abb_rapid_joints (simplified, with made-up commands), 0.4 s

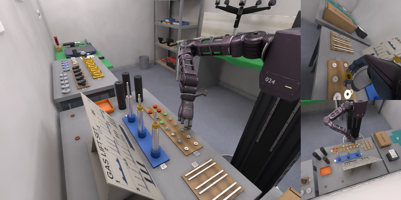R joints 67 69 -95 125 57 -37 16, 394 -157 75, 0 0 -100, 64 77 0, 18, tips 13 23 105, 20 54 106, 5 54 105, -8 34 51, -18 34 46. Torso joints 649. Base. Camera 775 243 561, -37 -76 -54, -89 45 -2
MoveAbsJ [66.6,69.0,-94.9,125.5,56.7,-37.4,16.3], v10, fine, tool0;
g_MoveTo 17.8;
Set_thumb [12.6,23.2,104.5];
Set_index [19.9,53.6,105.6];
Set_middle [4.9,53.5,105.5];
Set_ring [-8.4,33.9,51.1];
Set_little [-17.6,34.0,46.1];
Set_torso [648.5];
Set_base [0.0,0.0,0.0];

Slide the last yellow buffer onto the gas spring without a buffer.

MoveAbsJ [76.8,74.8,-89.3,121.0,76.0,-44.7,7.7], v300, fine, tool0;
g_MoveTo 3.2;
Set_thumb [13.6,35.8,101.5];
Set_index [18.8,46.4,103.6];
Set_middle [4.8,47.3,103.2];
Set_ring [-8.4,33.9,49.0];
Set_little [-17.7,34.0,44.1];
Set_base [0.0,-0.2,0.0];
